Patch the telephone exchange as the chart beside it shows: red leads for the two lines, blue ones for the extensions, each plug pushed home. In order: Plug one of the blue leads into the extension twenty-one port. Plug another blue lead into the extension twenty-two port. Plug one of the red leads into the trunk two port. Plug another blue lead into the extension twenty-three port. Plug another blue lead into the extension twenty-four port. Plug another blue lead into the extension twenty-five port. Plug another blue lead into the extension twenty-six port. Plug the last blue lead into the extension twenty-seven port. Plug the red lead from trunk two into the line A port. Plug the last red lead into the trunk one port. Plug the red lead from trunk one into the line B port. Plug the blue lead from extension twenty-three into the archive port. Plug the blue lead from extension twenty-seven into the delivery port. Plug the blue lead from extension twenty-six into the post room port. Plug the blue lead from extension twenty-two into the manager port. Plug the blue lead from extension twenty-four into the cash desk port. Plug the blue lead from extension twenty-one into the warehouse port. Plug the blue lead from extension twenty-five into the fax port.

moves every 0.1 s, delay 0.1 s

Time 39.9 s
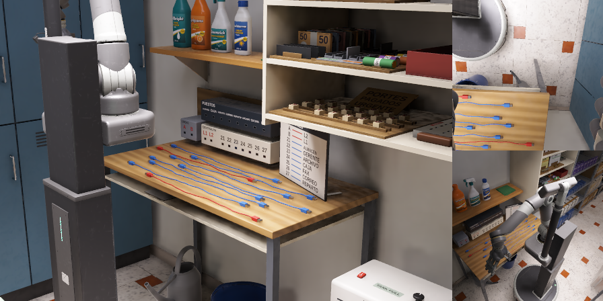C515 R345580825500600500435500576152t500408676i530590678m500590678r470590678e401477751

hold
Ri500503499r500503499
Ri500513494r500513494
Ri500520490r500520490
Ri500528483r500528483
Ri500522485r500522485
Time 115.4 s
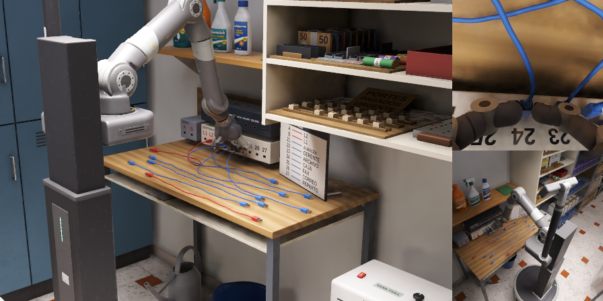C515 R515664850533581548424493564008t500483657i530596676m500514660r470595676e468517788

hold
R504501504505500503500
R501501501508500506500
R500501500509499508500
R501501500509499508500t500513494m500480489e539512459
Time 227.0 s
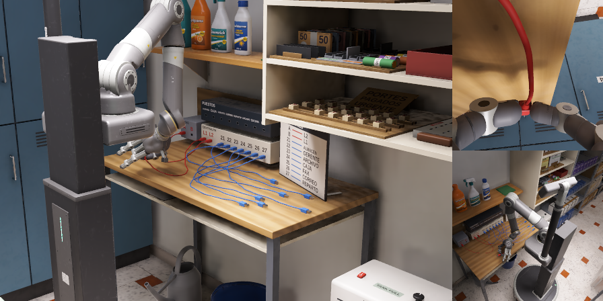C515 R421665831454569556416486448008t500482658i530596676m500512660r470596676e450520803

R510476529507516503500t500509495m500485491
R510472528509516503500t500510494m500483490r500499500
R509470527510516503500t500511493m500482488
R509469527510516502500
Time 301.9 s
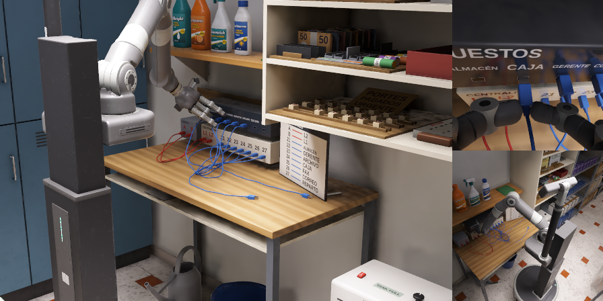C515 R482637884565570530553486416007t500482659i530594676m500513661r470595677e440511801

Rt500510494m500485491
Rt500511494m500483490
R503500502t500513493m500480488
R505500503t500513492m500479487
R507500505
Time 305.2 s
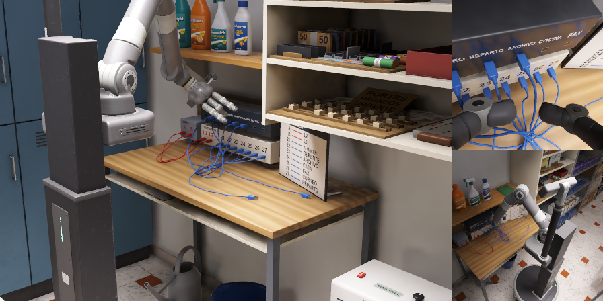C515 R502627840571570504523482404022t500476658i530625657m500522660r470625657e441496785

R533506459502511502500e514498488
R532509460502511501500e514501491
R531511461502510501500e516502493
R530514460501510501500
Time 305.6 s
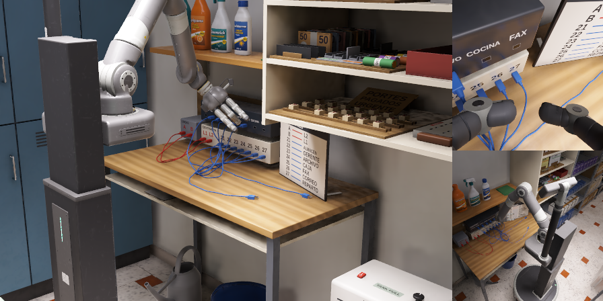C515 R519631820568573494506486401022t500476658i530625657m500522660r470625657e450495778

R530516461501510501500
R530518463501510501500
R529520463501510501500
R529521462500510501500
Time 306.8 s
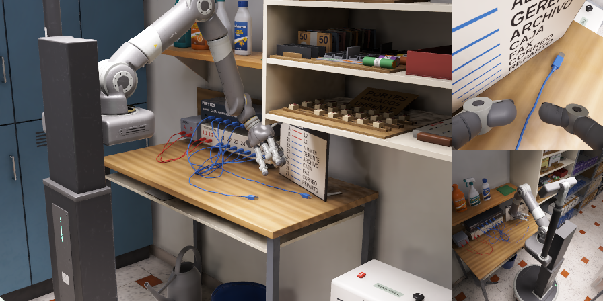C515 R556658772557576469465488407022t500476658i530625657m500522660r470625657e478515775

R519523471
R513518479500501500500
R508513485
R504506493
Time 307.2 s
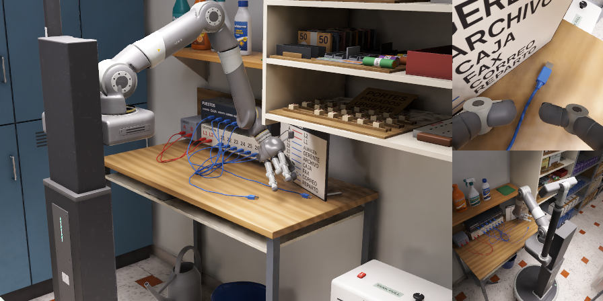C515 R563668761556576467462487408022t500476658i530625657m500522660r470625657e486524772

R501501498
hold
hold
R498510498500499500500
R497519497500498500500
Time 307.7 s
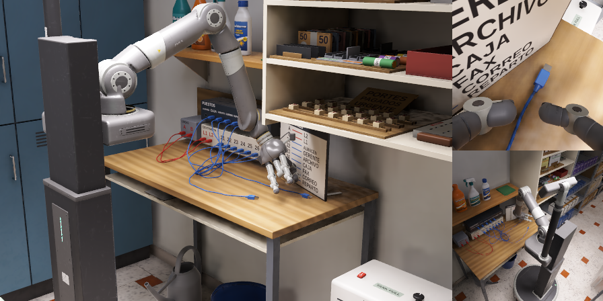C515 R564669759556576467463488408022t500476658i530625657m500522660r470625657e488526772

R498521498500498500500
R499517500
R499509500
hold
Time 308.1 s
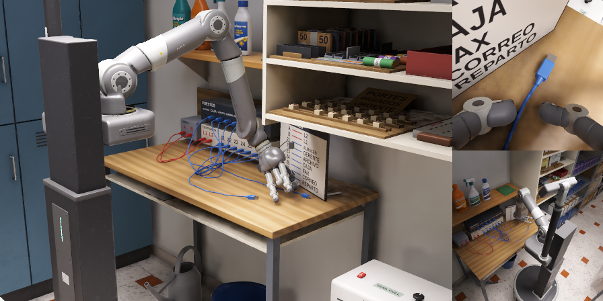C515 R563677759557576468465487407022t500477657i530625657m500522660r470625657e490532773

hold
R500501500t500504500m500495500
hold
R499501500500500500500t500504501m500495500
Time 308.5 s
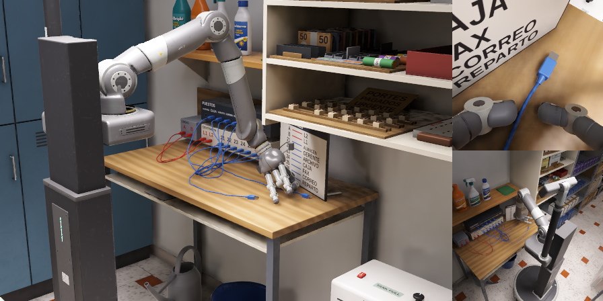C515 R563677759557576468465488407018t500478657i530625657m500520660r470625657e490532773

Rt500503501m500495500
Rt500503501m500495500
Rt500503500m500495500
Rt500504500m500495500
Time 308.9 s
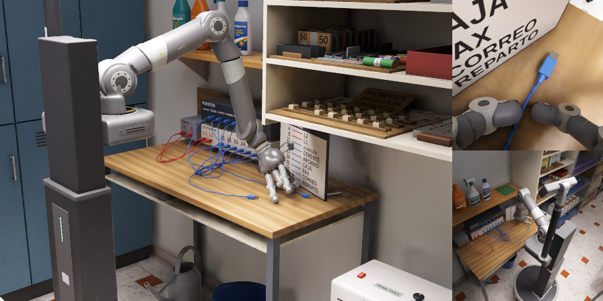C515 R563677759557576468465488407009t500482658i530625657m500514660r470625657e490532773

Rt500504500m500495500
Rt500504500m500495500
Rt500504500m500495500
Rt500504500m500495500
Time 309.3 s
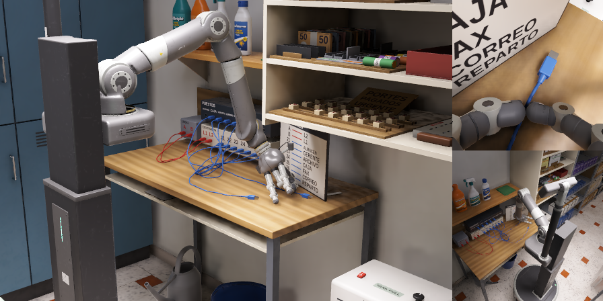C515 R563677759557576468465488407000t500486658i530625657m500508660r470625657e490532773

Rt500504500m500495500
Rt500504500
Rt500505500
Rt500504498i500498501m500493496r500498502
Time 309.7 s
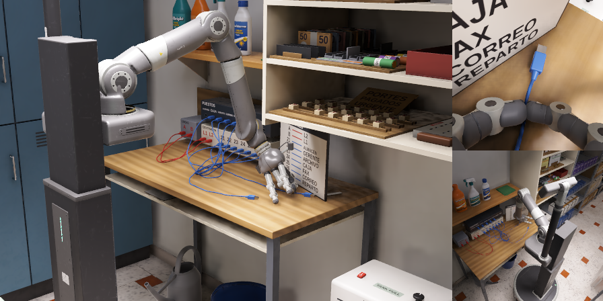C515 R563677759557576468465488407000t500488659i530625657m500507662r470625657e490532773

R501501499t500507495i500494505m500487492r500493506
R501499499497500501500t500510493i500493506m500482488
R501496499493500503500i500492506r500493506
R501494501490500504500t500509494i500492506m500485490r500492506
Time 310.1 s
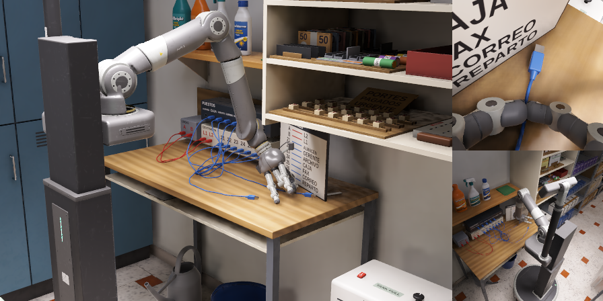C515 R563676758555575465465483408000t500488659i530618663m500506662r470618663e490532775

R498493501489501504500t500506496i500492506m500489493r500492506
R489493495492506503500t500507495i500492505m500488492r500492506
R480493489497510501500t500505496i500492505m500490494r500492505
R476495487499511500500i500492505
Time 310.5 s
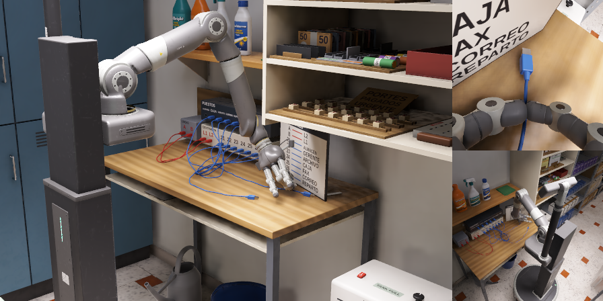C515 R560674757550573454461471413000t500488659i530609669m500506662r470610669e488533777

R477497487499511500500t500507496i500492505m500488493r500498501
R483503490500509501500t500508495i500492504m500487492r500496502
R490507494500505501500i500494503m500486491r500495502
R495506497i500495502m500487492r500495503
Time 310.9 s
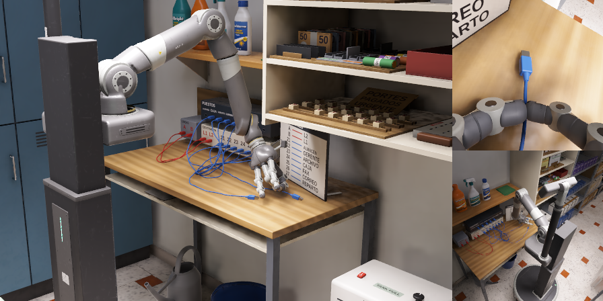C515 R551674752543573447449471419000t500488659i530599674m500506662r470604672e487530778

R499502499499501500500t500505497i500495502m500491495r500495503
Rr500495502
Ri500498501r500498501
hold
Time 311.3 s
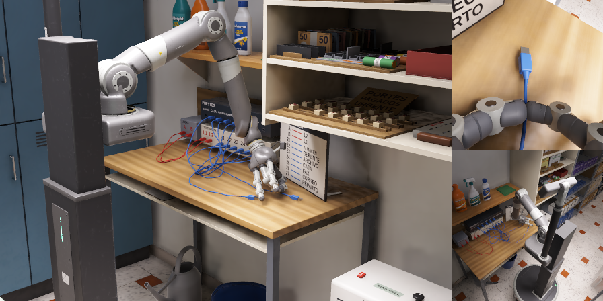C515 R550675751542573446448471420000t500488659i530594676m500506662r470597676e487532778

Rt500501498i500508496m500497496r500508496
Rt500494499i500520489m500507498r500516490
Rt500489500i500520488m500515499r500523484
Rt500489500i500516490m500515500r500520486
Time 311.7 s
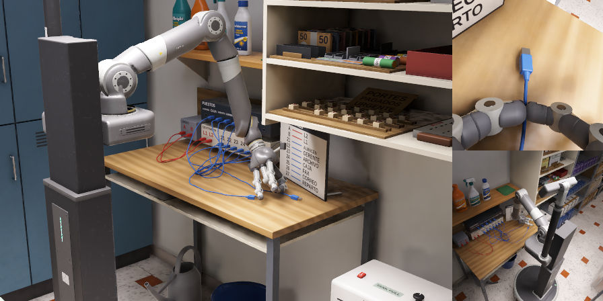C515 R550675751542573446448471420004t500484658i530610668m500511660r470612667e487532778

Ri500514489r500513490
Ri500511492
hold
hold
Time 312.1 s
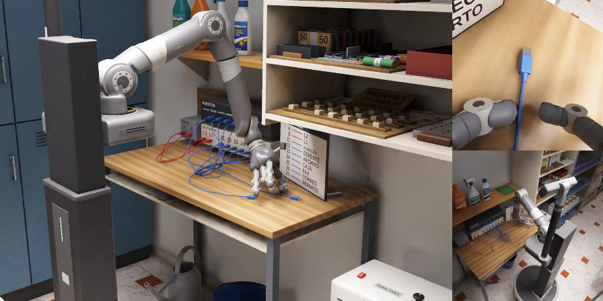C515 R550675751542573446448471420022t500476658i530624657m500522660r470625657e487532778

hold
R500498500
R501490500501501499500
R502483498501502498500
R507486494502506496500
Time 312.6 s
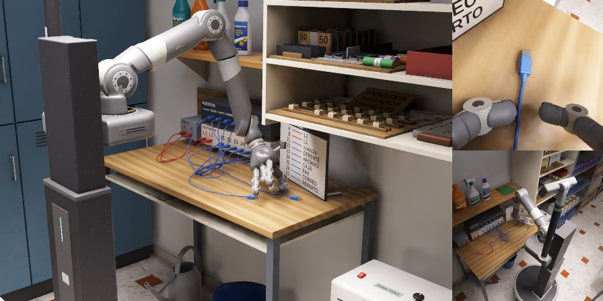C515 R551673751542573446447471420022t500476658i530625657m500522660r470625657e487530778

R512492492503510493500
R514497492503511492500
R512499492503510492500
R509499494502508494500
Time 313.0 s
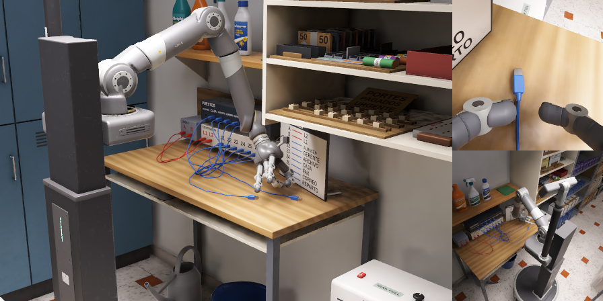C515 R555669748542571444436480426022t500476658i530625657m500522660r470625657e486529777

R505499496501505496500
R503499498
hold
R500500500500500500500
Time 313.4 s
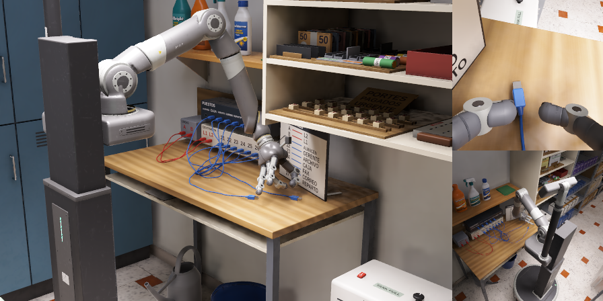C515 R558668746542570442428486432022t500476658i530625657m500522660r470625657e487531777

hold
R500501499
R502507498500498500500e504505498
R505513496500495500500
R505515496
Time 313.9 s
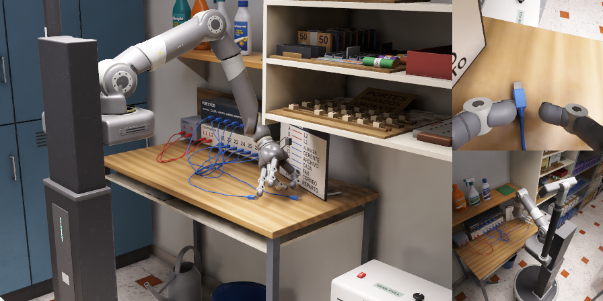C515 R559671745543570443431486429022t500476658i530625657m500522660r470625657e488533777

R502514498500498499500
R500512500
R501509501500499500500
R501505500
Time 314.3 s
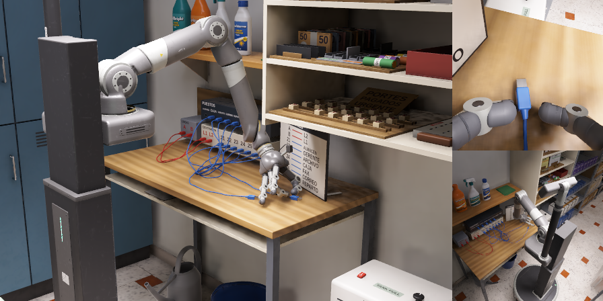C515 R560677745545570444432486428022t500476658i530625657m500522660r470625657e490538779

hold
hold
Rt500506501m500495500
hold
Rt500506500m500495500
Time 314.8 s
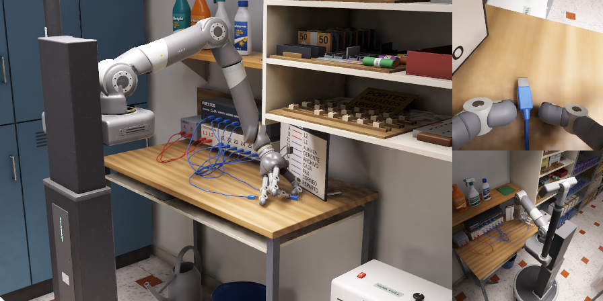C515 R560677745545570444432486428021t500477658i530625657m500521660r470625657e490538779

Rt500504500m500495500
Rt500503500m500495500
Rt500498500m500499500
Rt500501498i500497502m500495497r500498501
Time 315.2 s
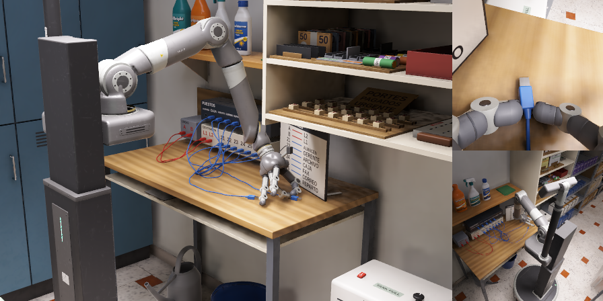C515 R560677745545570444432486428010t500482659i530625657m500515661r470625657e490538779

R500501500i500495504r500497503
Rt500504498i500493506m500494497r500495504
Ri500494505r500492506
Ri500492506r500492506
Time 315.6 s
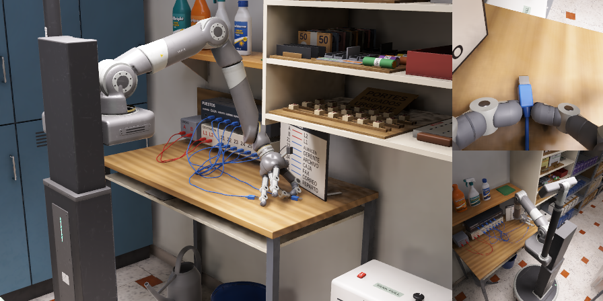C515 R560677745545570444432486428008t500482658i530619661m500514659r470621660e490538779

Rt500504498i500492506m500494497r500492506
Rt500505498i500492505m500493497r500492506
R500498500t500505497i500492505m500492496
R500489501t500506497m500491496r500492506
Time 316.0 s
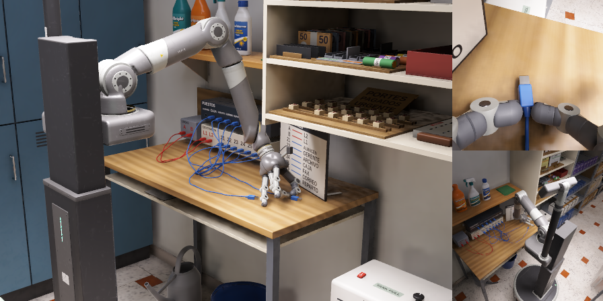C515 R559677745544570444432485428008t500482658i530610668m500514660r470616664e490538779

R498477504501499499500r500492505
R493466509501497499500t500507496m500490495r500495503
R486460515500495500500i500496502r500495503
R480461523500493500500i500493504r500492504
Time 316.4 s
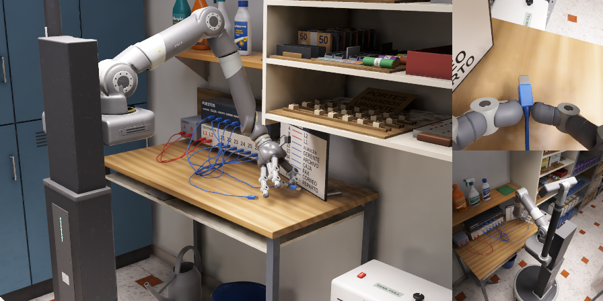C515 R556663749548570447436487425008t500483658i530605671m500514660r470607670e483525778

R476465529500492500500t500508496i500492504m500488494r500492505
R473472534500491500500t500509495i500493503m500487493r500492504
R470478537500490500500m500486492r500494503e472476506
R468483538499489500500t500510494m500485491r500497501e473480506
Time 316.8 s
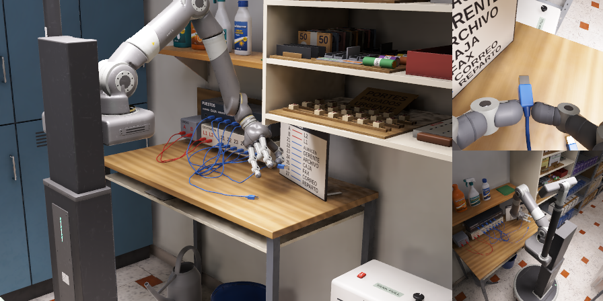C515 R544650764555570455447487416008t500483658i530596675m500514660r470598675e470511780

R468484538499489500500t500511494i500501500m500484491e473482507
R468484538500489500500m500483491r500501500e473483506
R468485538500489500500m500482490e474484504
R468485538500489500500t500512493e475485502
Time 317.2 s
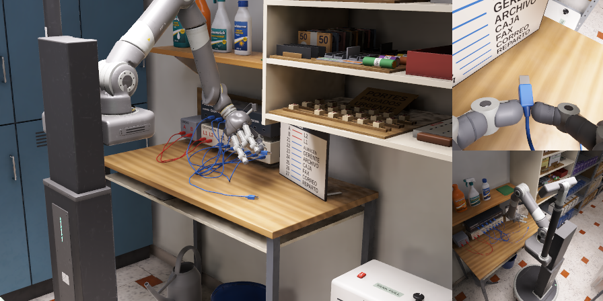C515 R532644779561570464461487409008t500483658i530597675m500514660r470598675e461505782

R469484539500489500500i500499501m500481488r500498500
R468485539500489500500
R468486538501489500500t500513492i500498501r500498501
R468487538501489500500t500511493i500497501m500483490r500499501
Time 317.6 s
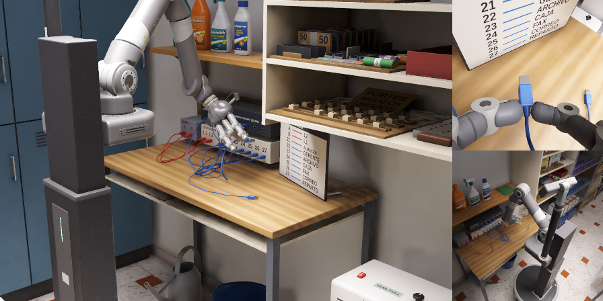C515 R516636798567570477479488403007t500483658i530597676m500514660r470596675e447497782

R468488539500488500500t500510494m500485492r500498501
R468490540500488500500t500507496i500497501m500491495r500497501
R468491540500489500500t500506496i500499500r500498500
R468492539500489500500
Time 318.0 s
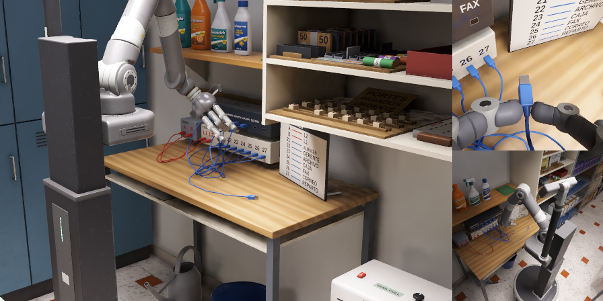C515 R503632814570570488495488401007t500483658i530593677m500514661r470593677e440494783

R467493539501488500500i500501500r500501500e488498502
R467494540501488500500
R467495540501488500500
R467497540500488500500
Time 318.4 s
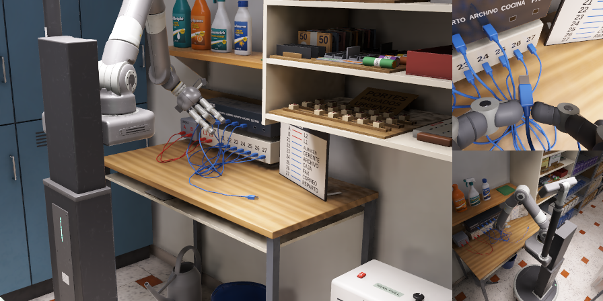C515 R488629831571570501513489401008t500483658i530594677m500514661r470594677e434493784

R467498540500488500500
R468499540501488500500
R468499540501487500500
R467499540500487501500
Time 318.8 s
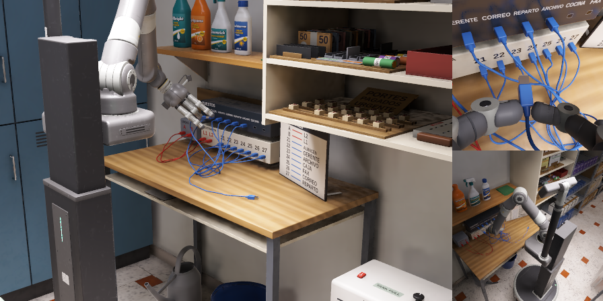C515 R474628849570570514530489405008t500483658i530594677m500514661r470594677e428495788

R468499541501488501500t500507496m500490495
R471501542501488500500t500508495m500488493r500501500
R478504544501489500500t500509494m500486492e501513514
R495508545501491501500t500508495m500488493
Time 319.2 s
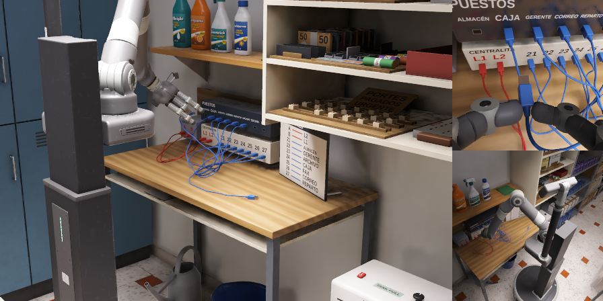C515 R460628868566570527547489413008t500483658i530594677m500514661r470595677e425498793

R514512543501493501500t500509494m500486492r500499500
R525514537t500510494m500485491
R529514529t500511493m500483490
R525511520t500513492m500481488
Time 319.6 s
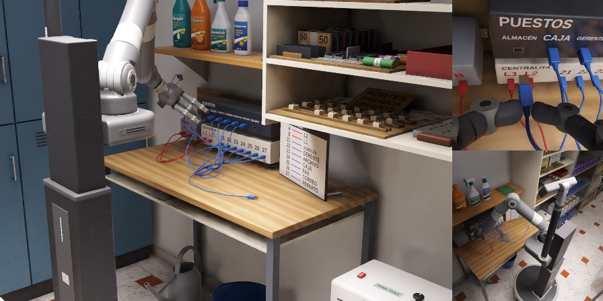C515 R467634888564570532554489416008t500483658i530594677m500514661r470594677e431510803

R518507513
R510503506
Rt500511493m500483490
Rt500510494m500485491
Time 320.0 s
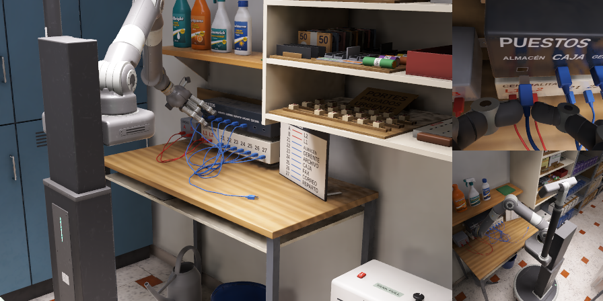C515 R472637891563570532554490416007t500483658i530594677m500514661r470594677e433513804

Rt500506496i500499500m500490495r500499500
R501500500500500499500m500491495
R501500501499500499500r500501500
R501500502498501499500i500501500r500501500
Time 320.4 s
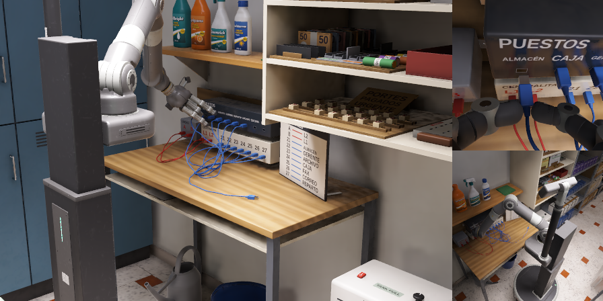C515 R472637891564570532554489417008t500483658i530593677m500514661r470593677e433513805

R502500502
R502500502499501499500
R503500503
R504500504
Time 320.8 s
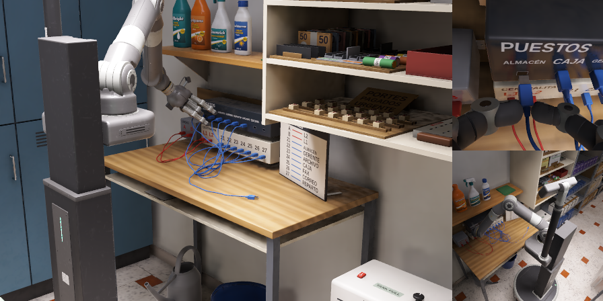C515 R473636892565570530553487416008t500483658i530594677m500514661r470594677e433515806

R505500503
R504500503
R503499502m500490495
Rt500507496i500500499m500488493
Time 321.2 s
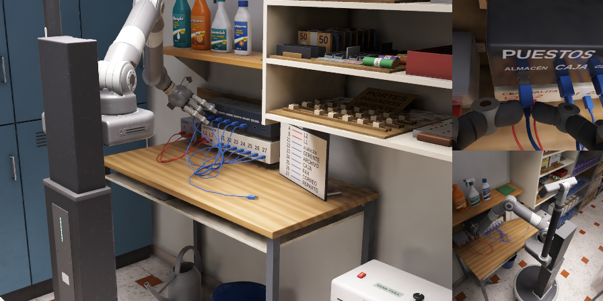C515 R474637894565570530553487416008t500483658i530594677m500514661r470594677e434516806

Rt500509495m500486492
Rt500510495m500484491
R503500502t500511494i500501500m500481489
R505500503t500512493m500480488
R507500505
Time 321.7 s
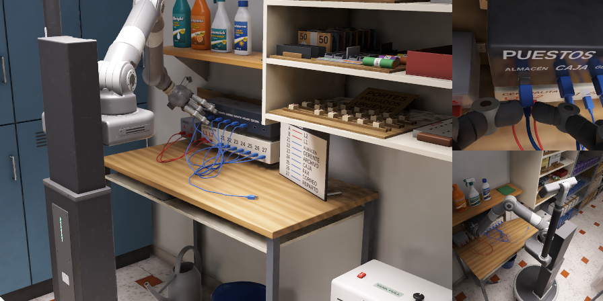C515 R474637894565570530553487416007t500483658i530594676m500514661r470594677e434516806

R508500505
R509499506
R511500507
R511500507
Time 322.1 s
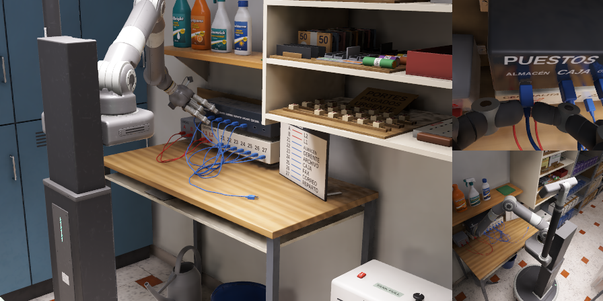C515 R475636895565570530553487416007t500483658i530595676m500514660r470594677e434517807

hold
R510500506
hold
hold
R505500503495500495500
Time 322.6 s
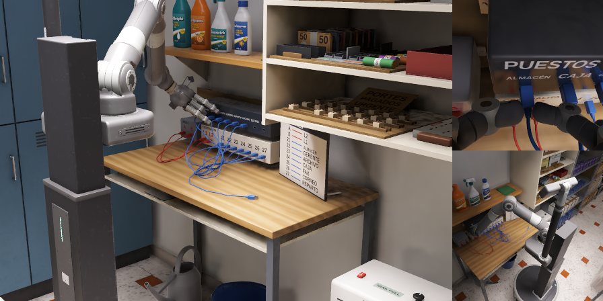C515 R476637895565570530553487416008t500484657i530595676m500515660r470594677e435517807

R501500500491500491500t500508496m500484492
R500500500491501492500t500503499m500494498
R501500501493501494500t500499500m500501500
R502500500496500496500t500498500m500502500
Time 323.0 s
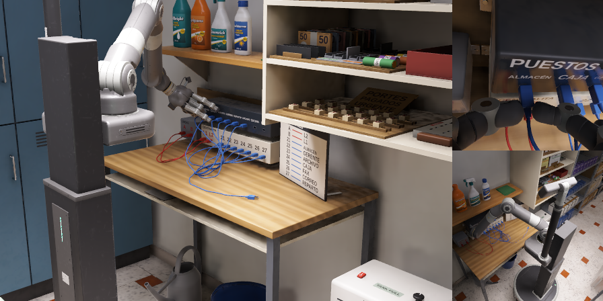C515 R476636895572566522550473418008t500484657i530595676m500515661r470594677e431521811

R501500500t500496500m500504499
R499500500t500495500m500505500
R497499498t500494500i500515492m500505500r500515492
R492493493t500496500i500519489r500523487
